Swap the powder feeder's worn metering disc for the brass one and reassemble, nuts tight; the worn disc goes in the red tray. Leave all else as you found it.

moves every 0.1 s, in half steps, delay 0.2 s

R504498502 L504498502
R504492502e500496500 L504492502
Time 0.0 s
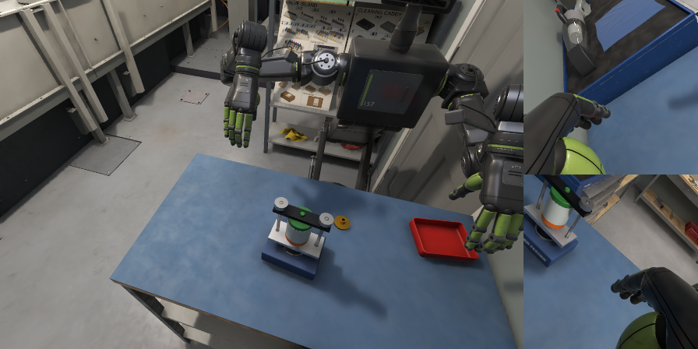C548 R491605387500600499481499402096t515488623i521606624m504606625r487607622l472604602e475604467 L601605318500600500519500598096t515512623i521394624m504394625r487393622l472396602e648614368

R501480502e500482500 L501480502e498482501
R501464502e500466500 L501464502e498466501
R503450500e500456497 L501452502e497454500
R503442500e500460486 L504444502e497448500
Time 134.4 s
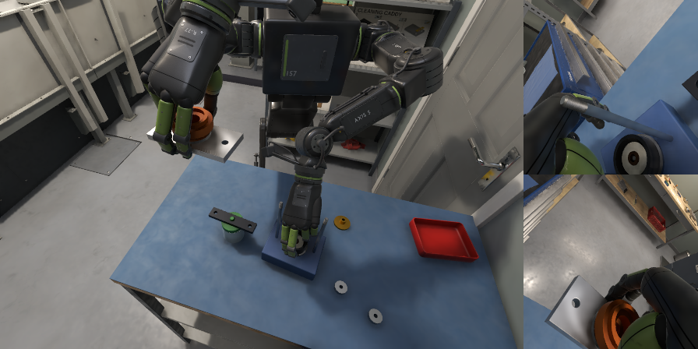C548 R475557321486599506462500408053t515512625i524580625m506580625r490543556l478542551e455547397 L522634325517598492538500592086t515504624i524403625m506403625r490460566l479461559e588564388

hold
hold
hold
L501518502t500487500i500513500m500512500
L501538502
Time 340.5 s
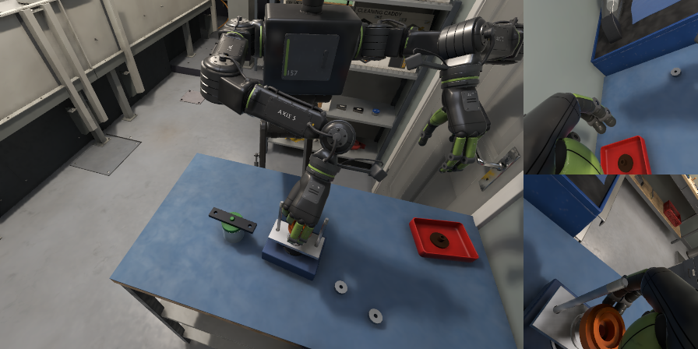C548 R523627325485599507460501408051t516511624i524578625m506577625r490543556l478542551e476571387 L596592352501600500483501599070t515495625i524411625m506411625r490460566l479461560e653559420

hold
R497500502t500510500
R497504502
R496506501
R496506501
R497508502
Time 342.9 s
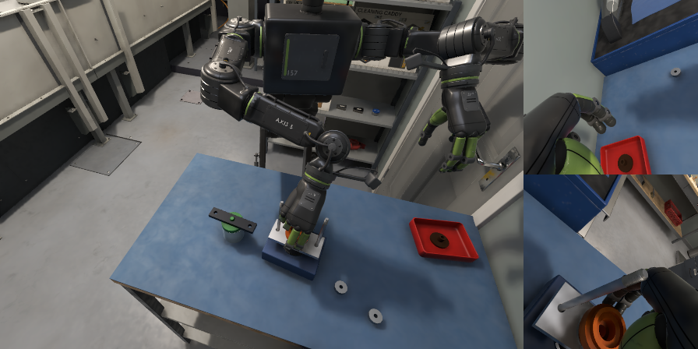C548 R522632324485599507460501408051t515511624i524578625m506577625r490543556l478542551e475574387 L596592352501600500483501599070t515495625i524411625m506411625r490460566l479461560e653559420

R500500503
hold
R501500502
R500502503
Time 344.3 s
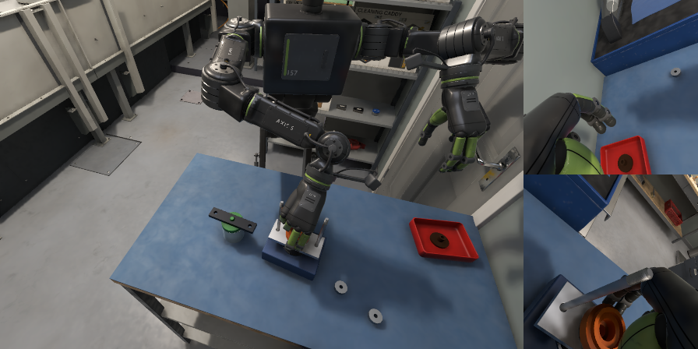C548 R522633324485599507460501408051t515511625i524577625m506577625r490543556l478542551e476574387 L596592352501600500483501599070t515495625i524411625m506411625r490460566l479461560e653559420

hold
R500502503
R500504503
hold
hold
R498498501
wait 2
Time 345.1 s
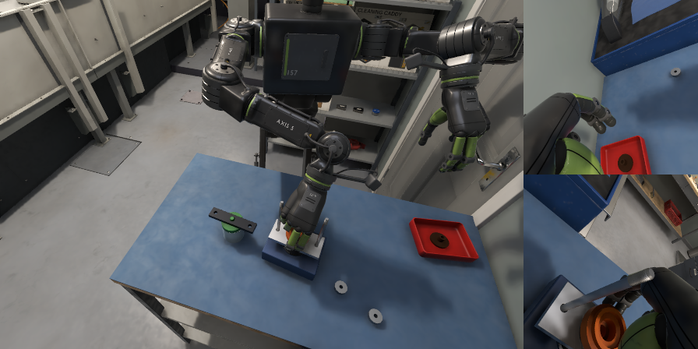C548 R522633324485599507460500408051t515511625i524577625m506577625r490543556l478542551e476575387 L596592352501600500483501599070t515495625i524411625m506411625r490460566l479461560e653559420

hold
hold
hold
R498498501
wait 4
Rt503509499i499495500
hold
Rt501505500i499498500m500498500
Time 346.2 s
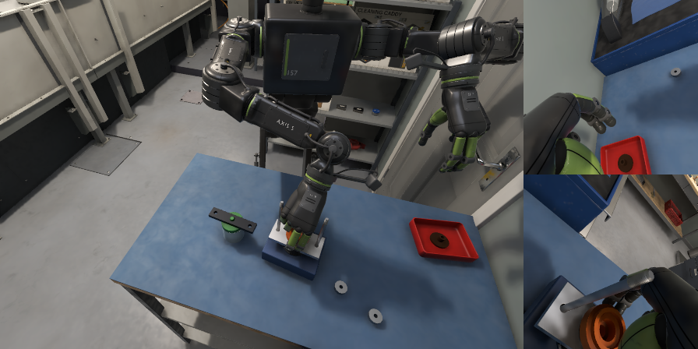C548 R523633324485599507460501408051t515511625i524577625m506577625r490543556l478542551e476575387 L596592352501600500483501599070t515495625i524411625m506411625r490460566l479461560e653559420

Rt499500500i500500499m500501500
Rt499498500i500502500m500502500
Rt500496500i500504500m500504500
Rt500490500i500513500m500513500r500499502l500499501
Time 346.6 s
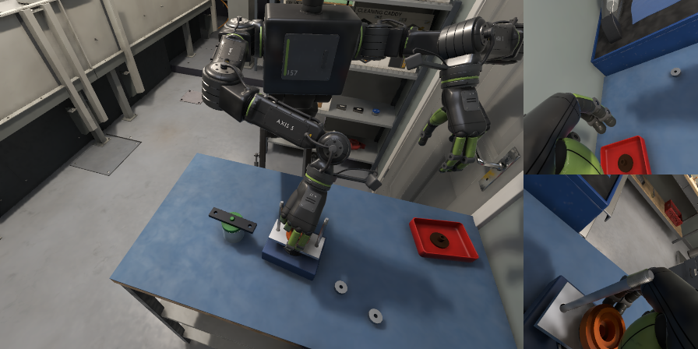C548 R522633324485599507460501408052t515510625i524578625m506577625r490543556l478542551e476575387 L596592352501600500483501599070t515495625i524411625m506411625r490460566l479461560e653559420

Rt500480499i500522500m500523500r500497503l500499503
Rt500485499r500498506
Rr500499504l501498506
Rt500499500r500500503l501500503
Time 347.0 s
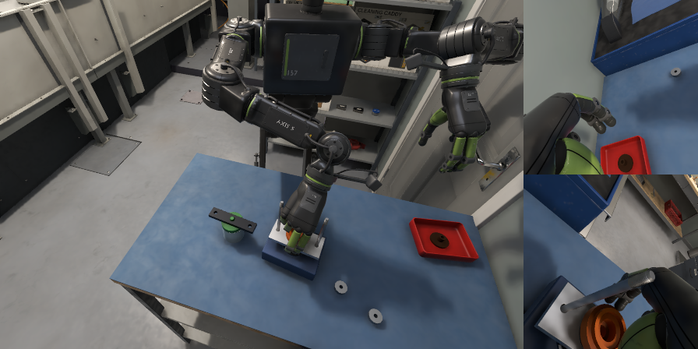C548 R523633324485599507460501408075t515500625i524591626m506590626r490541558l478541552e476575387 L596592352501600500483500599070t515495625i524411625m506411625r490460566l479461560e653559420

Rr500500502l500500503
Rr500500502l500500502
Rr500500502l501499503
R498486504r500500502l501499502
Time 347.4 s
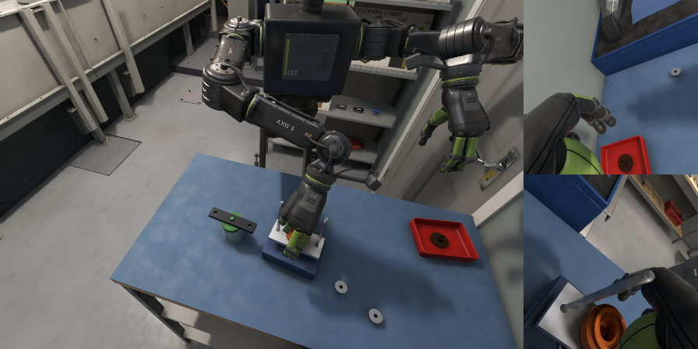C548 R523633324485599507460501408095t515491624i524602625m506601625r490540562l478540557e476575387 L596592352501600500483501599070t515495625i524411625m506411625r490460566l479461560e653559420

R498464504r500500502
R493442505r500500502
R487428506
R466428511499500498500
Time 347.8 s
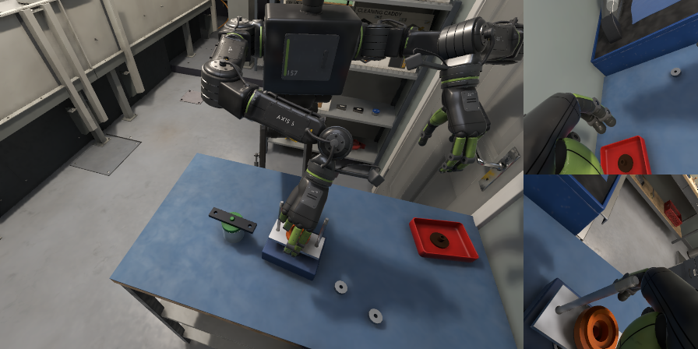C548 R522627324485599507460500408095t515492624i524602625m506601625r490540565l479539559e475571387 L596592352501600500483500599070t515495625i524411625m506411625r490460566l479461560e653559420

R437442522499500496500e432468514
R413466529499500496500e412476521
R404494534
R401512533499500498500
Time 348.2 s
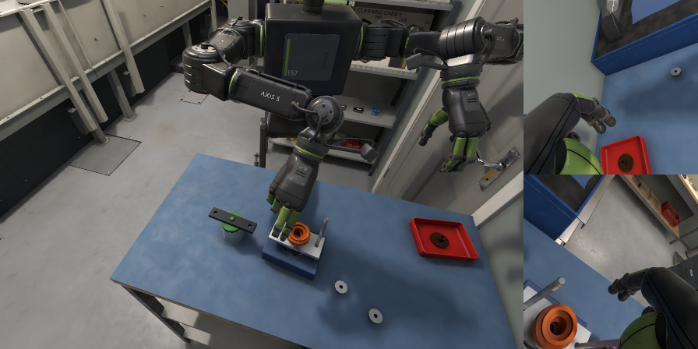C548 R513615327487599506460500408095t515492624i524602625m506601625r490540566l479539559e466566389 L596592352500600500483500599070t515495625i524411625m506411625r490460566l479461560e653559420

R404520534500500497500
R413532532500500497500
R424550527499500498500e433524537
R443564520499500498500e454528528
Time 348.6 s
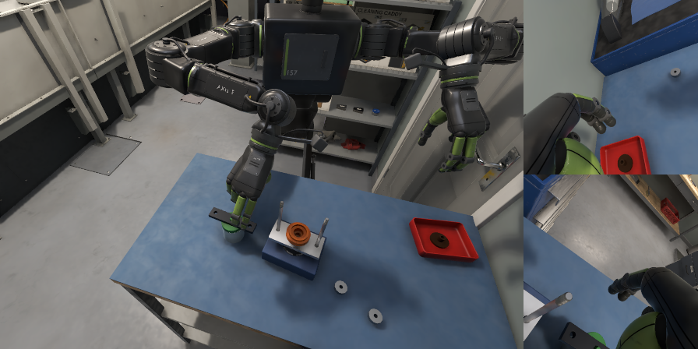C548 R492618334489599505460500408095t515492624i524602625m506601625r490540566l479539559e445566396 L596592352501600500483501599070t515495625i524411625m506411625r490460566l479461560e653559420

R470562514e478528513
R490544507
R498520501
hold
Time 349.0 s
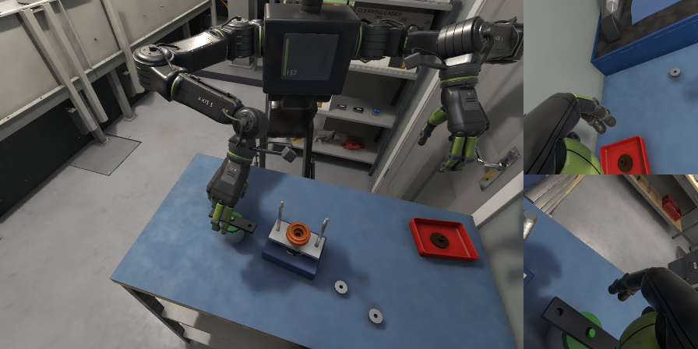C548 R482632338490599504461500408095t515492624i524602625m506601625r490540566l479539559e434573403 L595592352501600500483501599070t515495625i524411625m506411625r490460566l479461560e653559420

R500496503499500498500
hold
hold
hold
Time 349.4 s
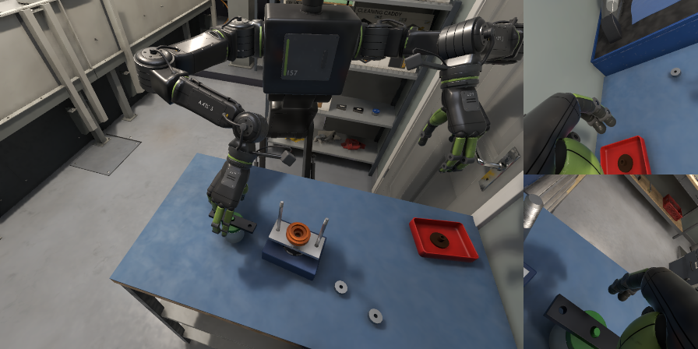C548 R482633338491599504461500408095t515492624i524602625m506601625r490540566l479539559e434573403 L596592352501600500483501599070t515495625i524411625m506411625r490460566l479461560e653559420

hold
R503498500
hold
hold
hold
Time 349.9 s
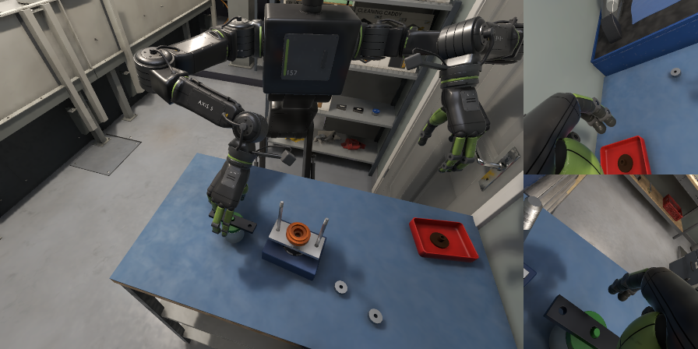C548 R482633337491599504461500408095t515492624i524602625m506601625r490540566l479539559e434573403 L596592352501600500483501599070t515495625i524411625m506411625r490460566l479461560e653559420

R500516503500498500500t500513500i500488500m500488500
R500536503
R500546503t500511500i500489500m500488500
R500548503t500510500i500489500m500488500
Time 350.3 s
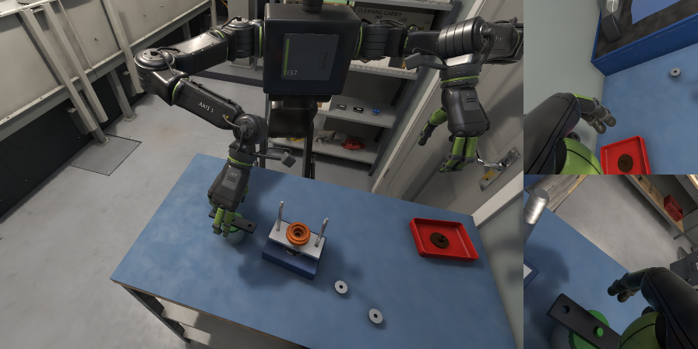C548 R483635337491599504461500408082t515498625i524595626m506596625r490540566l479539559e434574403 L596592352501600500483501599070t515495625i524411625m506411625r490460566l479461560e653559420

R500542503500498500500t500513500i500488500m500488500
R500530503t500513500i500489500m500488500
R500514503t500509500i500495500m500495500
R500504503t500501500i500499500m500499500
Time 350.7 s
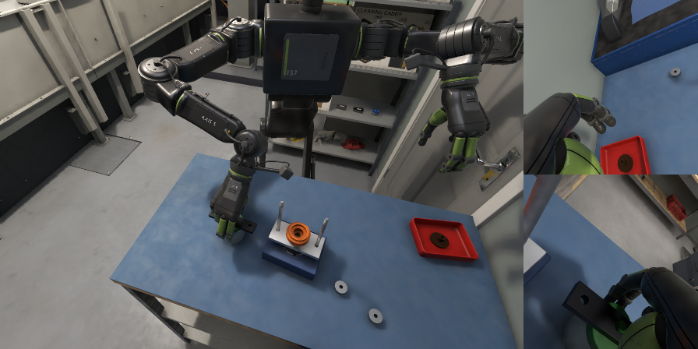C548 R482645337491599505462501408054t515512625i524580626m506581625r490540566l479539559e435579402 L596592352501600500483501599070t515495625i524411625m506411625r490460566l479461560e653559420

Rt501506499i500498499m500497499r500500499l500500499
Rt501511498i499495499m500494498r500500497l500500497
Rt501512498i499494499l501500497
Rt500514499i499493500m500492499r500500497
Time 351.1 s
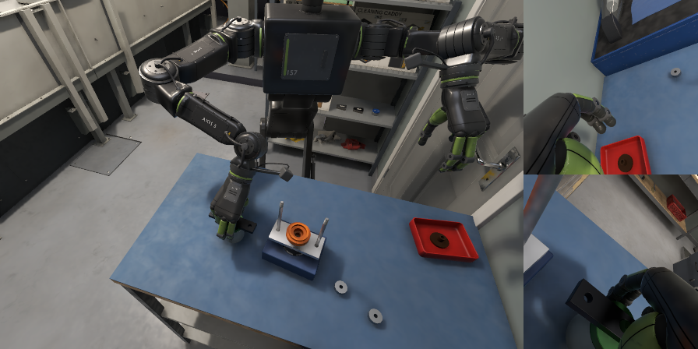C548 R482646337491599504462500408052t515513624i524579625m506580625r490540565l479539558e435581402 L596592352501600500483501599070t515495625i524411625m506411625r490460566l479461560e653559420

Rr500500497l501501497
hold
Rr500500497
Rr500500497l500500498
R500496503e503494498
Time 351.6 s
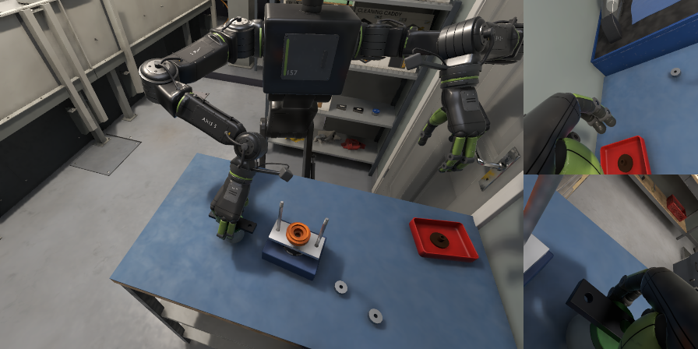C548 R483646337491599504462500408051t515513624i523578626m506579625r490540561l479540555e435580402 L596592352501600500483501599070t515495625i524411625m506411625r490460566l479461560e653559420

R500470503e500478497
R500438503r500501498l500501498
R500408503
R500386500500502500500
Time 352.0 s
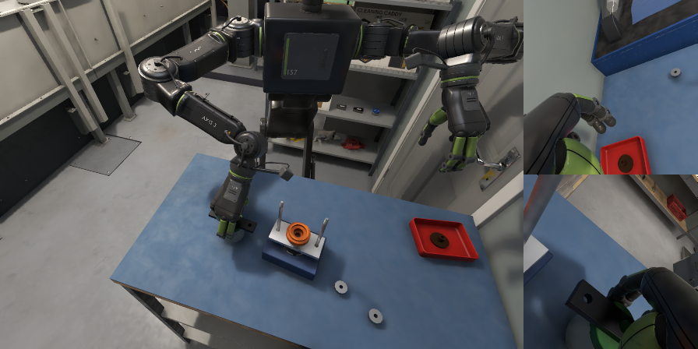C548 R482643337491599504462500408051t515513625i523578626m506579625r490540558l479540553e434577402 L595592351501600500483500599070t515495625i524411625m506411625r490460566l479461560e653560420

R498386501r499501499l500501499
R502386499e506448501
R514390495e517444496
R529394492r500502499
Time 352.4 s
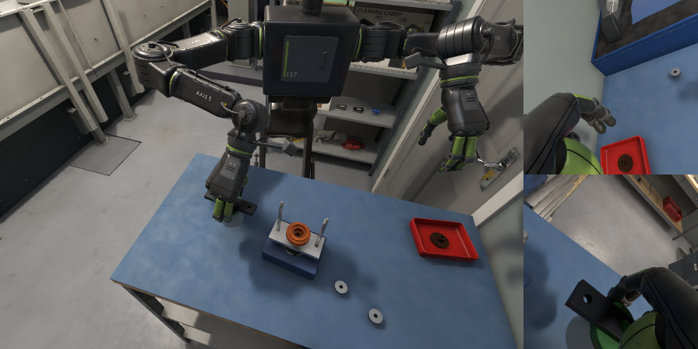C548 R482623337491599505461501408051t515513625i523578626m506579625r490541557l479541551e434570403 L595592352501600499483501599070t515495625i524411625m506411625r490460566l479461560e653560420

R550408487
R569418480
R586438476498502501500
R595452472e597474464
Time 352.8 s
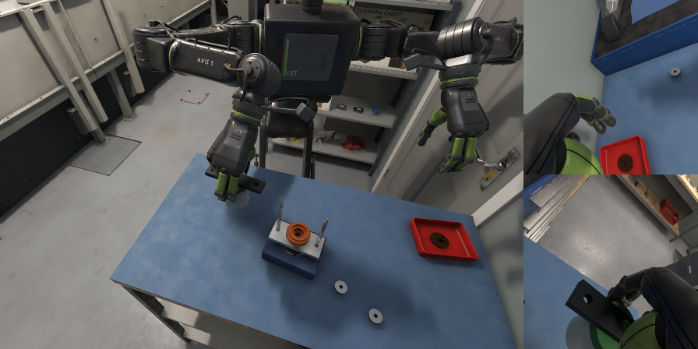C548 R489600335491599505461501408051t515513625i523578626m506579625r490543556l478542551e440559401 L595592352501600500483500599070t515495625i524411625m506411625r490460566l479461560e653559420

R599470470e605478468
R597488471e604490473
R578530479e580516478
R552566488e551536481
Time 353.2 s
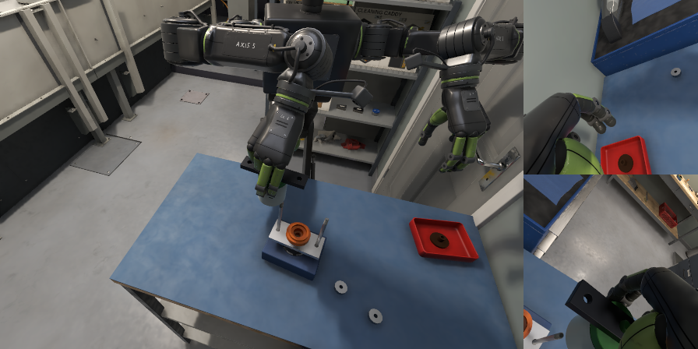C548 R509590329490599505460501408051t515513625i523578626m506579625r490543556l478542551e460553393 L596592351501600500483501599070t515495625i524411625m506411625r490460566l479461560e653559420

R523578494499502498500e522542487
R503566500e506534491
R495536503
hold
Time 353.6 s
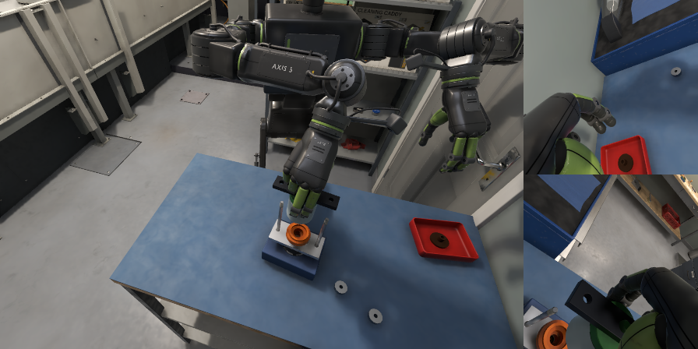C548 R522602325490599505460501408051t515513625i523578626m506579625r490543556l478542551e472558389 L596592352501600500483500599070t515495625i524411625m506411625r490460566l479461560e653559420

R500496503
hold
R500498503
R504508502
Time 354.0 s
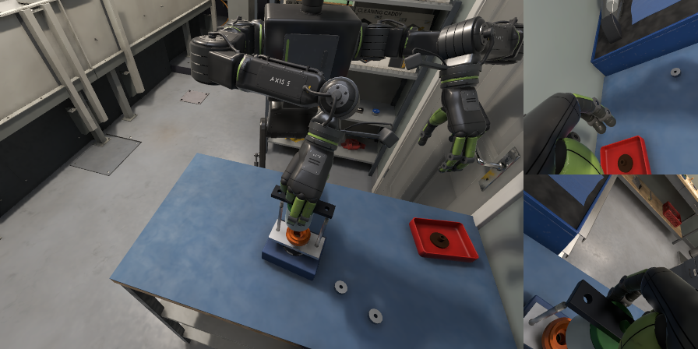C548 R522607325491599505460500409051t515513625i523578626m506579625r490543556l478542551e472560389 L596592352501600500483501599070t515495625i524411625m506411625r490460566l479461560e653559420

R508520501502500499500
R506524501
R501520502
R500508503
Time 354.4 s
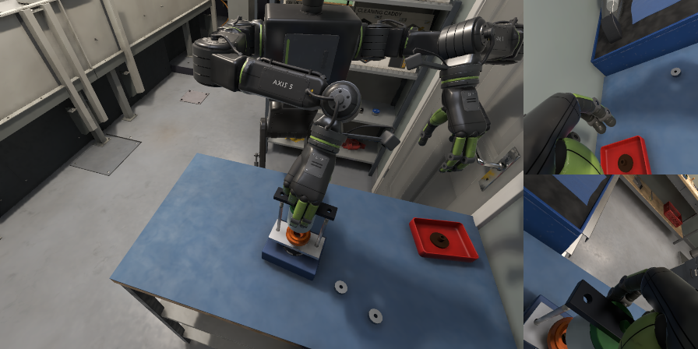C548 R523609325491599505460501408051t515513625i523578626m506579625r490543556l478542551e473562389 L596592352501600500483501599070t515495625i524411625m506411625r490460566l479461560e653559420

R498500504
hold
hold
hold
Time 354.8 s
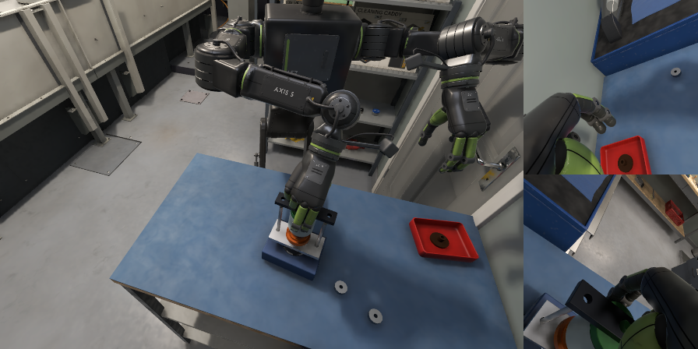C548 R524612325491599505460501409051t515513625i523578626m506579625r490543556l478542551e473564388 L596592352501600500483500599070t515495625i524411625m506411625r490460566l479461560e653559420

hold
hold
R495496503
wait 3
R498498504
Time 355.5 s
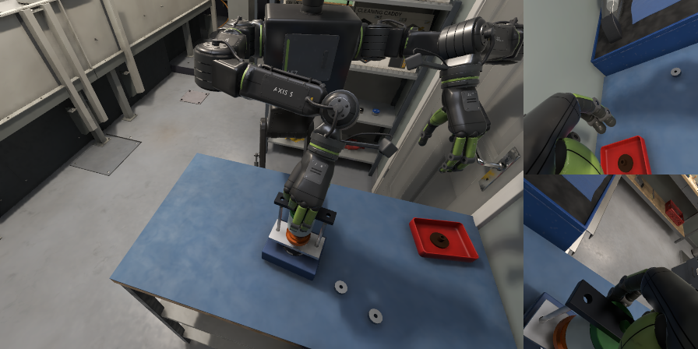C548 R523612325491599505460501409051t515513625i523578626m506579625r490543556l478542551e473564388 L596592352501600500483501599070t515495625i524411625m506411625r490460566l479461560e653559420

R498502504
R497506502
R498506501
R498506501
R498506504
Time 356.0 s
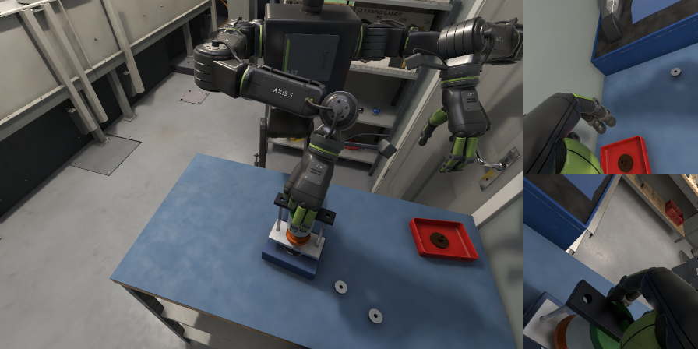C548 R523614325491599505460501409051t515513625i523578626m506579625r490543556l478542551e473564388 L596592352501600500483501599070t515495625i524411625m506411625r490460566l479461560e653559420

R498504504
hold
hold
hold
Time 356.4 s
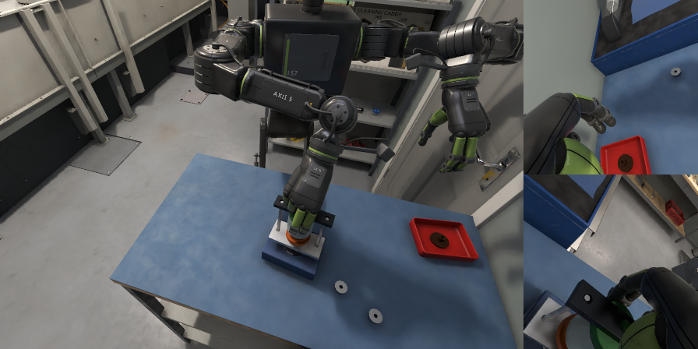C548 R523615325491599505460501409051t515513625i523578626m506579625r490543556l478542551e473565388 L596592352501600500483500599070t515495625i524411625m506411625r490460566l479461560e653559420

R498496501
R499496498
R499498498
R498504501
R498506504
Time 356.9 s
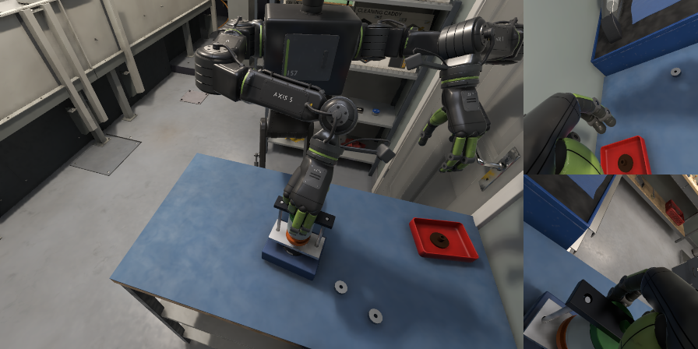C548 R523615324491599505459501409051t515513625i523578626m506579625r490543556l478542551e473565388 L596592352501600500483501599070t515495625i524411625m506411625r490460566l479461560e653559420

R498508504
R497508502
R497508502
R497506502
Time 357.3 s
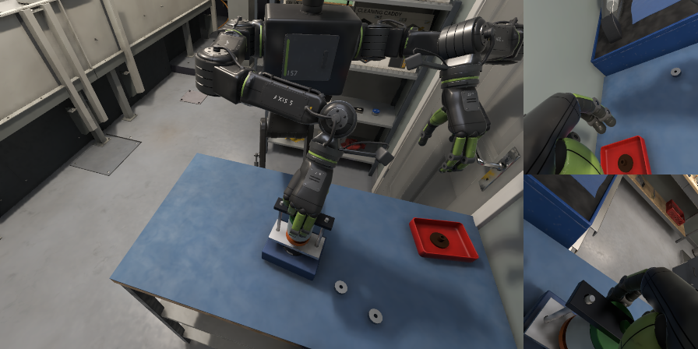C548 R524618324491599505460501409051t515513625i523578626m506579625r490543556l478542551e473566388 L596592352501600500483501599070t515495625i524411625m506411625r490460566l479461560e653559420

R498506504
R498504504
R498504504
hold
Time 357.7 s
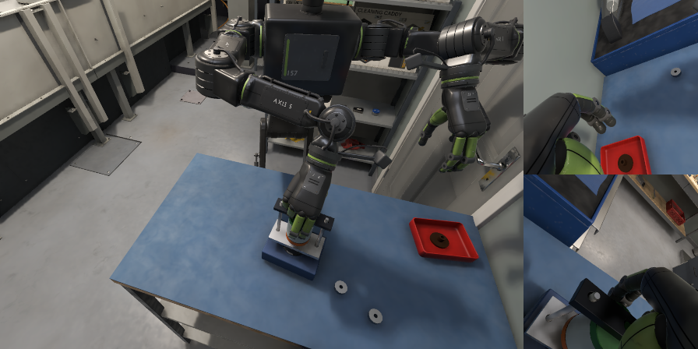C548 R524620324491599505460501409051t515513625i523578626m506579625r490543556l478542551e473567388 L596592352501600500483501599070t515495625i524411625m506411625r490460566l479461560e653559420

hold
R498496501
hold
hold
hold
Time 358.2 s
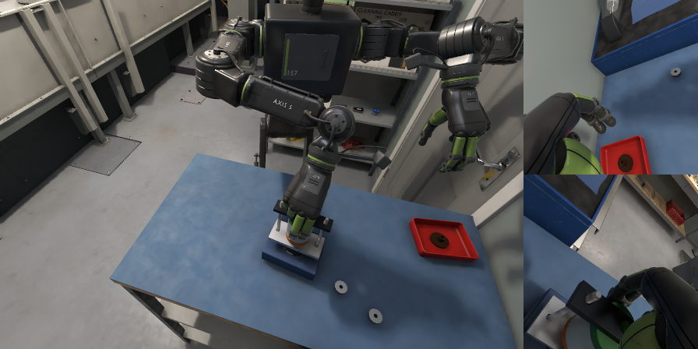C548 R524620324491599505460501409051t515513625i523578626m506579625r490543556l478542551e473568388 L596592352501600500483501599070t515495625i524411625m506411625r490460566l479461560e653559420

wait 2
R497498502t500508499i500496499m500496499
Rt500501500i500499500m500499500
Rt500498500i500502500m500502500
Rt500497500i500504500m500504500
Rt500493500i500510500m500508500r500499501l500499501
Rt500489500i500512500m500511500r500499502
Rt500493500r500498506l500499504
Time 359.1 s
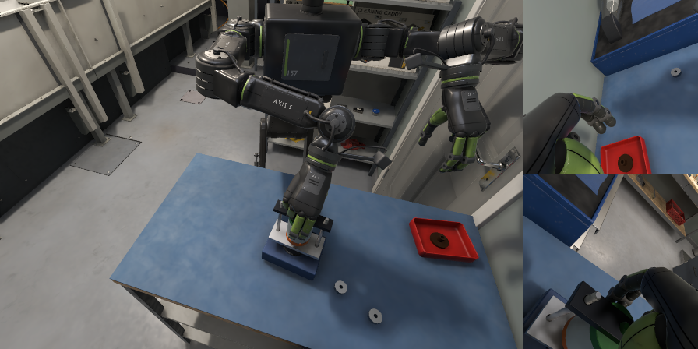C548 R524620324491599505460501409055t515510625i524580626m506581625r490543556l478542551e473568388 L596592352501600500483501599070t515495625i524411625m506411625r490460566l479461560e653559420

Rr500499504l500499504
Ri500501500m500501500r500499503l501499506
Rr500498503
R500490503r500498503l500500503
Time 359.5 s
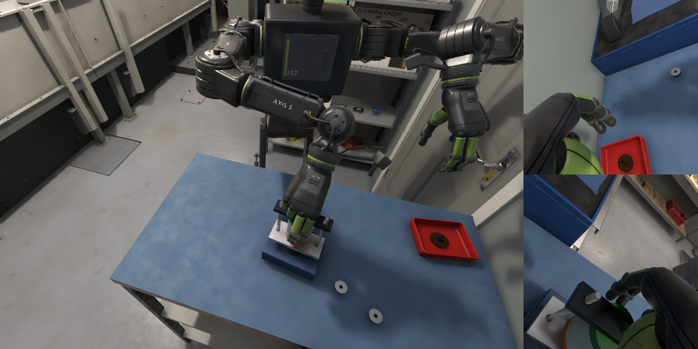C548 R523620324491599505460501409075t515502625i524592626m506592625r490541561l478540555e473568388 L596592352501600500483501599070t515495625i524411625m506411625r490460566l479461560e653559420

R500468503r500499503l500500502
R497448502
R497440502
R494440502r500501501
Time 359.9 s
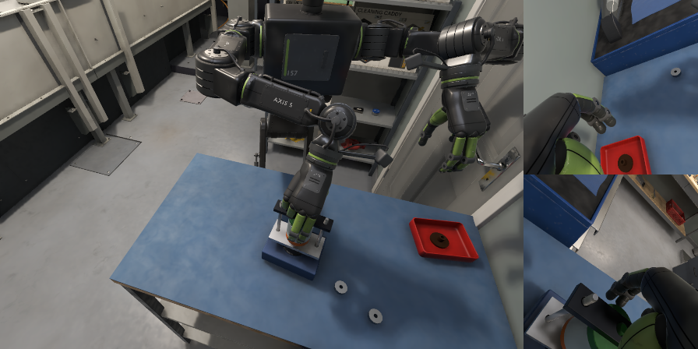C548 R524617324491599505459501409075t514502625i524592626m506591626r490539564l478540558e473566388 L596592352501600500483500599070t515495625i524411625m506411625r490460566l479461560e653559420

R483442500498498497500r500501501
R468444496495500493500r500501501
R452446495496500491500r500500501e459474512
R447448494496500491500r500500501
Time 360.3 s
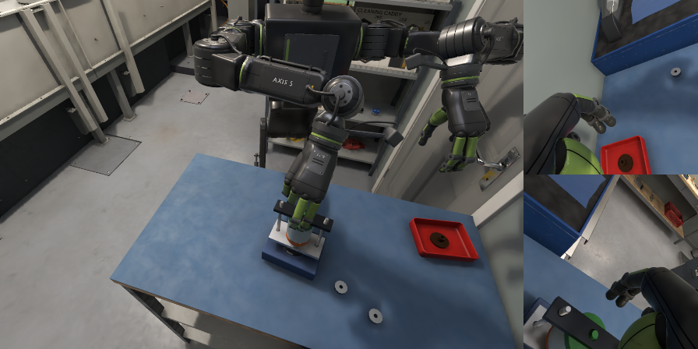C548 R522604324492600505460501408075t515502625i524592626m506591626r490540565l478539559e472561389 L596592352500600500483501599070t515495625i524411625m506411625r490460566l479461560e653559420

R452454495496500491500
R466466497
R483484500498500497500
R494494502
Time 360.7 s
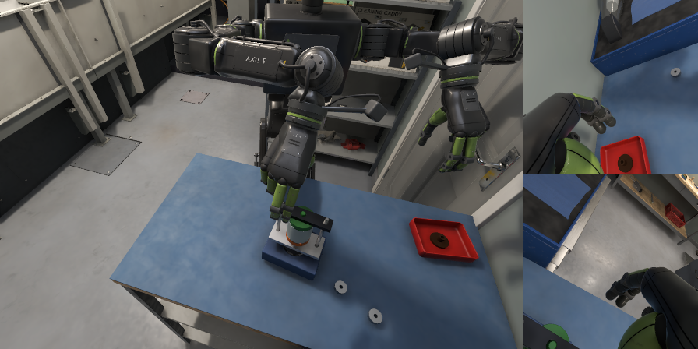C548 R513594322499600501460501408075t515502625i524592626m506591626r490540566l478539559e463556392 L595592352501600500483501599070t515495625i524411625m506411625r490460566l479461560e653559420

hold
hold
B500500498
B500499490
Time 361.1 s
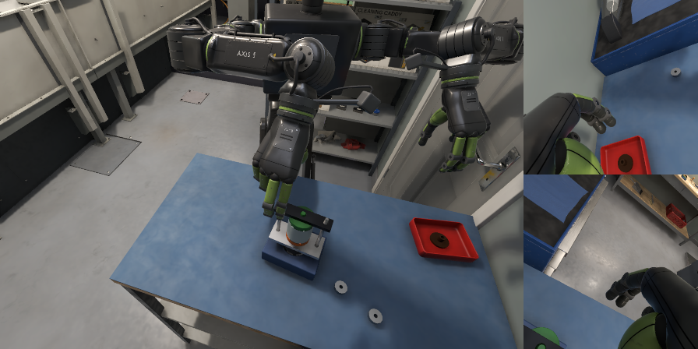C548 R511592322500600500460500408075t515502625i524592626m506591626r490540566l478539559e460556392 L596592352501600500483501599070t515495625i524411625m506411625r490460566l479461560e653559420

B500498477
B500496463
R494500502 B500495451
B499494442
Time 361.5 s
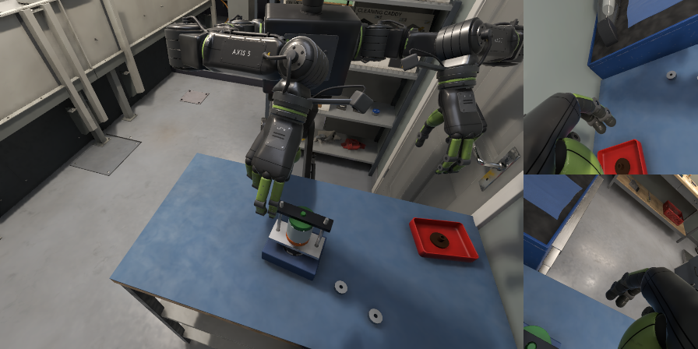C548 R506592323500600500457500410075t515502625i524592626m506591626r490540566l478539559e457556395 L592592350500600500486501599070t515495625i524411625m506411625r490460566l479461560e651559416

R497498502500500500500 B499493434
B499492429
B500493426
B500493426
